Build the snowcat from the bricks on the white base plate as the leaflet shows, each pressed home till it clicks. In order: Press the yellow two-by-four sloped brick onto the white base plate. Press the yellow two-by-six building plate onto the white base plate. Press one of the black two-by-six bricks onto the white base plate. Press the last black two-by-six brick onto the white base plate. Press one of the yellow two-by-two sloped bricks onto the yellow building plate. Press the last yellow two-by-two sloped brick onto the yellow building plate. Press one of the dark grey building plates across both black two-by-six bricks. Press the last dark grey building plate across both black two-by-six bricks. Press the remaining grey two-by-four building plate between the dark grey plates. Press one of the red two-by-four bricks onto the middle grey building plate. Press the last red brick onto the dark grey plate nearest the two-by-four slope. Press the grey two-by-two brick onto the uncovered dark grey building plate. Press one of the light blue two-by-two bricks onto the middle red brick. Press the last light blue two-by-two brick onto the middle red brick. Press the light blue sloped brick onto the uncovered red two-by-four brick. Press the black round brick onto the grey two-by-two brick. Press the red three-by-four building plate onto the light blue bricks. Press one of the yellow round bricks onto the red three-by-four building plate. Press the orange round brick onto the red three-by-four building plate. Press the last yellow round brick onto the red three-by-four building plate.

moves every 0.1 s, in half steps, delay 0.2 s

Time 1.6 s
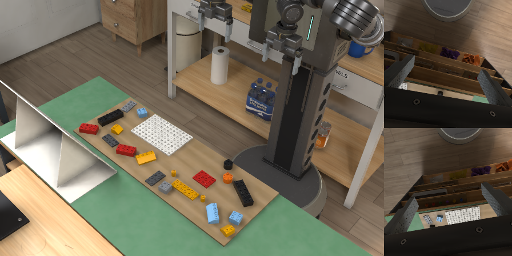C542 R526723631500600500577500436110e478650670 L582729592500600500577500436110e613650539

hold
B500500497
B500500488
B500500474
R498500502 B500500461
B500500450
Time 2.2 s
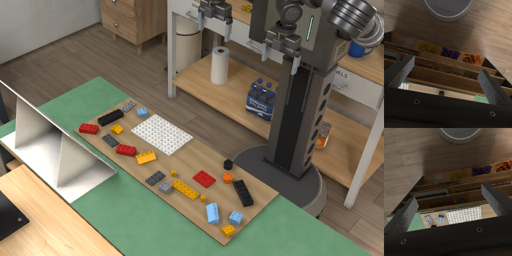C542 R525722633500600500575500434110e478650675 L580729593500600500575500434110e609650539

R499500504 B500500441
L498500502 B500500433
R500500502 B500500426
B500500422
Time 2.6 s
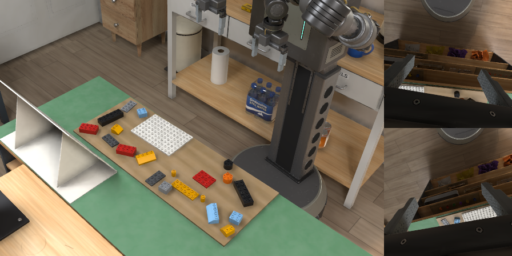C542 R522723649500600500563500422110e482650698 L568729600500600500563500422110e589650542

B500500422
B500500421
B500500424
B500500428
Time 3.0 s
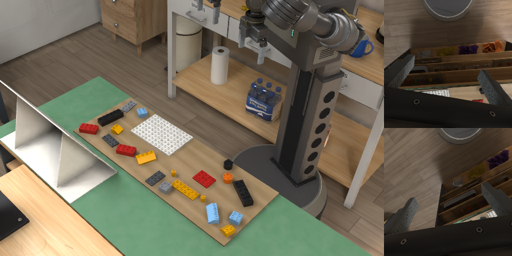C542 R521723672500600500544500410110e493650728 L555729613500600500544500410110e562650552

B500500435
B500500443
B500500454
B500500465
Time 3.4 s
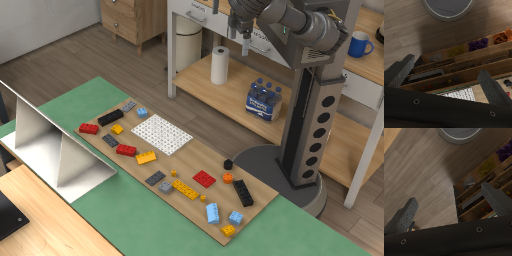C542 R525723690500600500525500403110e508650750 L547729626500600500525500403110e542650565

B500500478
R501498496
L501500496 B504500506
R499500496 B511500520
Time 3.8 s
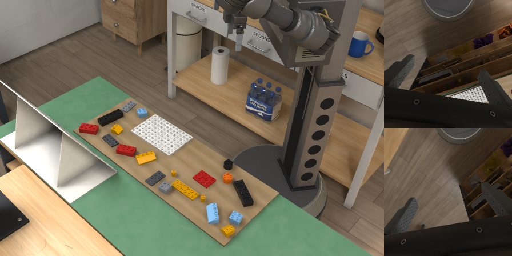C542 R527723697500600500518500402110e515650758 L545729631500600500518500402110e535650571

B518501534
R493502493 B525501546
L495502495 B532502556
B538502566
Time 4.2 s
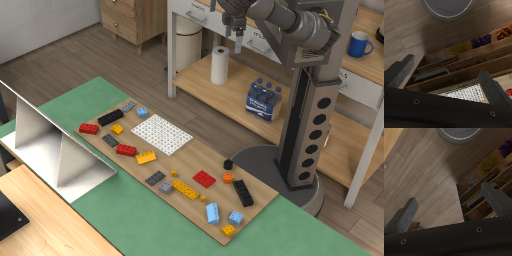C542 R518722687500600499527500404110e501650747 L542729624500600500527500404110e537650562

B541503573
R499500496 B543503576
B543503576
L502500498 B542503574
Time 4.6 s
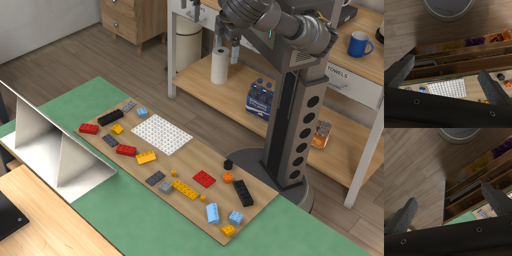C542 R498723661500600500546500411110e469650716 L535729604500600500546500411110e543650543

B541503573
B538503567
B533502556
B527501546
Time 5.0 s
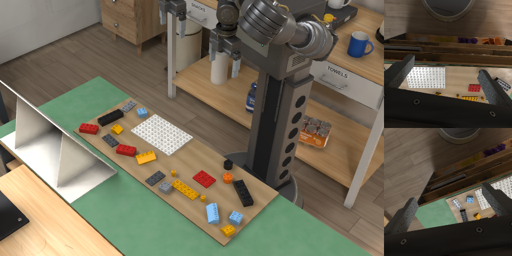C542 R485723631500600500564500423110e445650679 L533729582500600500564500423110e554650525

B519501533
R503498508 B511501521
R504498509 B505500509
L501498506
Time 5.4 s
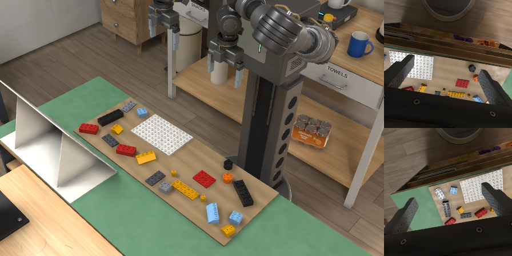C542 R481723615500600500571500430110e436650658 L533729571500600500571500430110e560650517

hold
hold
hold
R500500498
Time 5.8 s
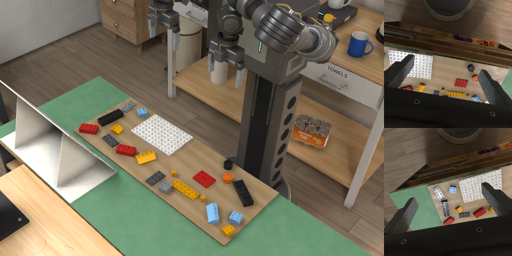C542 R481723615500600500572500430110e436650658 L533729572500600500572500430110e560650517

hold
hold
hold
hold
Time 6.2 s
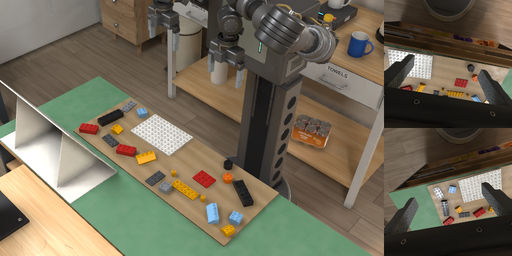C542 R481723615500600500572500430110e436650658 L533729572500600500572500430110e560650517

R499520496500512500460e504496497
R501542492500526500460e514480498 L500504500500498500460
R499562482500540500460e517480483 L500520498500488500460e500500500
R494572468500548500462e509502458 L499538492500476500460e500502500
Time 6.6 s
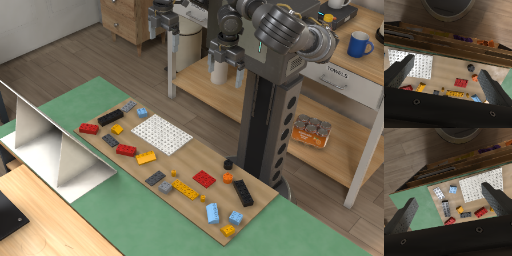C542 R481727614500600500566500425099e436649658 L533729572500600500572500431110e560650517

R490580445500554500500e497534427 L496558476500464500460e503506493
R488580421500556500500e494552412 L490570457500454500460e503520483
R485570403500556500500e500554409 L482574434500448500460e514524473
R483562393498556500500e507552413 L479570414500446502464e523538459
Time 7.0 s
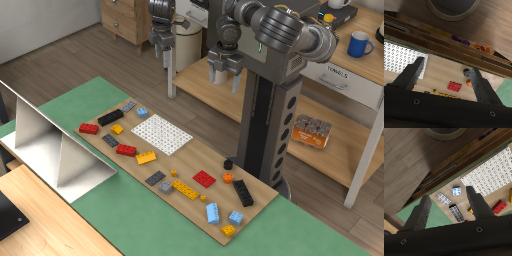C542 R479742605500600501535501406061e437653645 L532740568500600500586500449064e560652515

R485554391498556500500 L477562403500448502500e532548450
R487552391498556500500 L476554399500448502500
R484550389498556502500 L475550395500446500500
R482552389498554502500 L473548393498446500500
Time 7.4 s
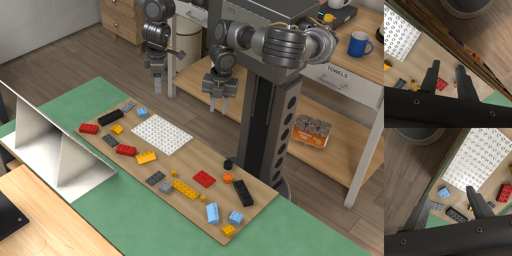C542 R476754583501600501497501400061e440663628 L528753549500600500599500483028e565661506

R482552389498556500500 L473548393498448500500
R483550391498556500500 L473548393498448500500
R485550391498556500500 L473548393500446500500
R485552395498554500500 L474548397498446502500
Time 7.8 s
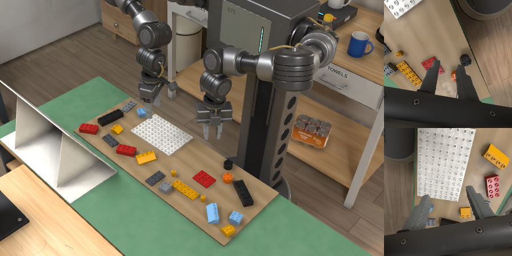C542 R472764561500600501459501409061e447674612 L522763528501600500598499520028e571672499

R488550407498556500500 L476546409498448502500
R488544423498556502500 L481542426498448500500e501532492
R492536445498552502500 L485534448500450500500e499526494
R495530462498548500500 L490528465498454500500
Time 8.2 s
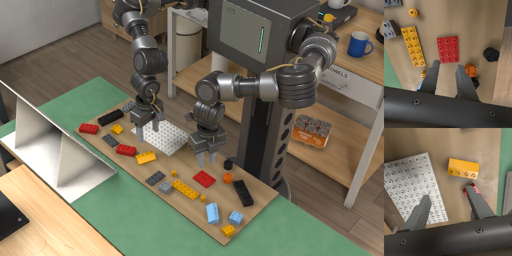C542 R470774542500600501428501431061e457685599 L518772509501600500584499555028e572680496

R498522478498538500500 L492520479498464502500
R500518488498528500500 L496516491498476502500
R499508496498514500500 L497508496500488502500
L498502500500496500500
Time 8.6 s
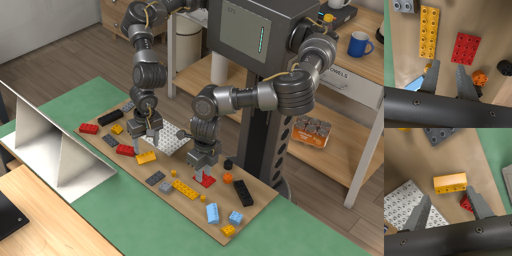C542 R469779537500600500412500453061e462691594 L516777504500600500567500574028e572685495

hold
R500500500500500500500
hold
hold
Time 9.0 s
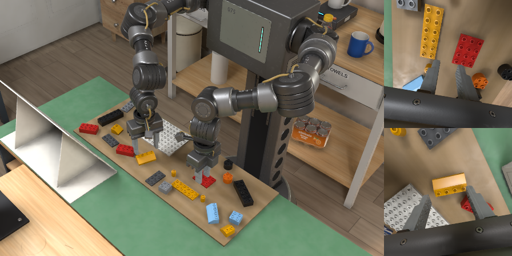C542 R469779537500600500411500455061e461691595 L516778504500600500565500576028e572685495

hold
R498504498
R493510495
R495518495
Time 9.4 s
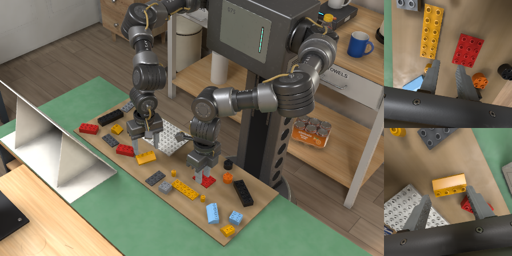C542 R469780537500600500411500455061e462692594 L516778504500600500565500576028e572685495

R499522496
R500522500
R500520502
hold
